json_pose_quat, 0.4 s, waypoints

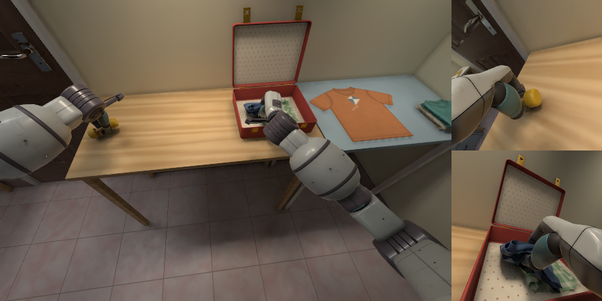R 806 -227 55, 57 7 -82, 77 -38 50, 1, tips 19 43 154, 29 64 155, 7 65 156. L 785 429 22, 1 2 -100, -72 -69 -2, 0, tips 17 -53 151, 30 -60 154, 6 -63 152. Base. Head -6 54. Camera 210 -8 599, 59 -6 -81, -10 -99 0
{"right": {"position": [0.806, -0.227, 0.055], "rotation": [0.136, 0.787, 0.539, 0.268], "gripper": 0.001, "thumb": [0.019, 0.043, 0.154], "index": [0.029, 0.064, 0.155], "middle": [0.007, 0.065, 0.156]}, "left": {"position": [0.785, 0.429, 0.022], "rotation": [0.009, -0.920, 0.392, -0.002], "gripper": 0.000, "thumb": [0.017, -0.053, 0.151], "index": [0.030, -0.060, 0.154], "middle": [0.006, -0.063, 0.152]}, "base": [0.000, 0.000, 0.000], "head": [-0.104, 0.942]}

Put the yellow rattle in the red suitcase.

{"right": {"position": [0.801, -0.220, 0.048], "rotation": [0.108, 0.775, 0.585, 0.214], "gripper": 0.000, "thumb": [0.026, 0.081, 0.137], "index": [0.028, 0.041, 0.143], "middle": [0.007, 0.050, 0.148]}, "left": {"position": [0.784, 0.429, 0.023], "rotation": [0.010, -0.920, 0.391, -0.001], "thumb": [0.024, -0.079, 0.139], "index": [0.028, -0.038, 0.144], "middle": [0.006, -0.057, 0.149]}}
